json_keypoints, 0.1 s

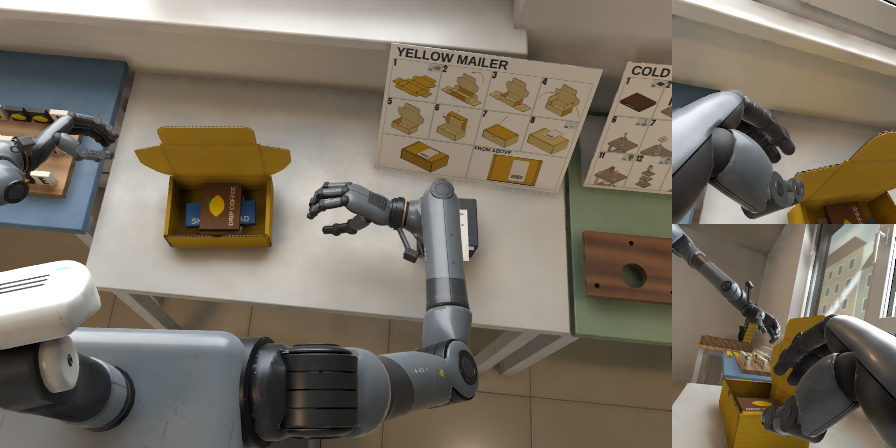R 451 -213 143, -14 81 -56, 43 56 71, 33, tips 17 22 124, 26 72 125, 6 72 125, -15 73 121. L 563 203 222, -1 -80 -60, -99 -9 13, 26, tips 17 -26 122, 25 -68 124, 6 -70 124, -15 -72 121. Base. Camera -21 -242 1298, 37 0 -93, 2 -100 1
{"right": {"points": [467.2, -311.2, 210.4, 439.1, -228.4, 124.0, 462.1, -198.5, 161.5], "thumb": [17.1, 22.2, 123.8], "index": [25.8, 72.1, 124.9], "middle": [5.6, 71.6, 124.6], "ring": [-14.9, 72.6, 121.1]}, "left": {"points": [563.3, 299.3, 294.1, 539.8, 201.3, 224.9, 585.3, 205.4, 219.0], "thumb": [17.5, -26.3, 122.5], "index": [25.4, -67.6, 123.9], "middle": [5.6, -70.0, 124.0], "ring": [-14.9, -72.4, 120.9]}, "base": [0.0, 0.0, 0.000]}

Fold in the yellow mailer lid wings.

{"right": {"points": [468.2, -316.8, 205.3, 438.0, -225.1, 129.0, 467.7, -199.9, 166.9], "thumb": [17.2, 22.0, 123.9], "index": [25.7, 72.3, 124.8], "middle": [5.6, 71.4, 124.6], "ring": [-15.2, 72.5, 121.1]}, "left": {"points": [571.9, 304.6, 282.2, 551.9, 197.0, 227.0, 600.9, 204.4, 217.7], "thumb": [16.5, -21.3, 123.5], "index": [25.4, -71.6, 124.9], "middle": [5.6, -72.0, 124.9], "ring": [-15.3, -71.8, 120.9]}, "base": [0.0, 0.0, -0.001]}
